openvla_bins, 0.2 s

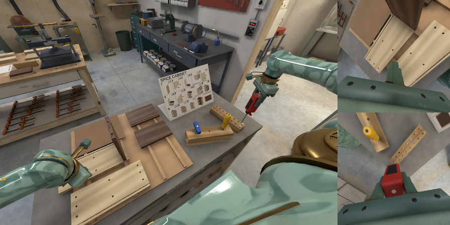R 451 -59 674, 1 69 73, 2 -73 69, 42. L -325 221 495, -19 41 89, 79 61 -12, 0. Base. Head -30 45. Camera 1553, 0 -71 -71

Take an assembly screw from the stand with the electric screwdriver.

128 131 130 128 129 129 73 128 128 128 128 128 128 0 128 128 128 128 128
